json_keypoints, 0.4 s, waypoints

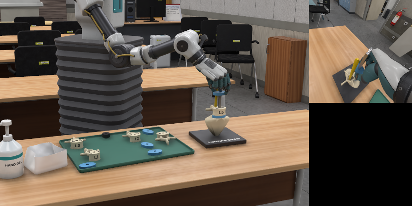R 637 -233 199, 8 35 -93, 98 -21 1, 20, tips 14 22 124, 15 71 125, 6 44 68, -10 41 60, -21 40 55. Base. Camera 1070 -1768 575, -40 88 -26, 91 42 1
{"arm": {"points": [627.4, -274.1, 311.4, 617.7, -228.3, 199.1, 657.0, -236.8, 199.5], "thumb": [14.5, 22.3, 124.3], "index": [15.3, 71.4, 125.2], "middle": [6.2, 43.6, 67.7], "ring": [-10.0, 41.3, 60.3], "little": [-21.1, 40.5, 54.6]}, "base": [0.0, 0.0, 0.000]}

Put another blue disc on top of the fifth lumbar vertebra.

{"arm": {"points": [626.4, -274.3, 259.2, 624.2, -230.2, 146.9, 649.1, -235.6, 147.2], "thumb": [15.6, 25.5, 124.3], "index": [15.3, 68.6, 125.2], "middle": [6.2, 43.6, 67.8], "ring": [-10.4, 41.5, 60.0], "little": [-21.0, 40.2, 54.3]}, "base": [0.1, 0.1, 0.000]}
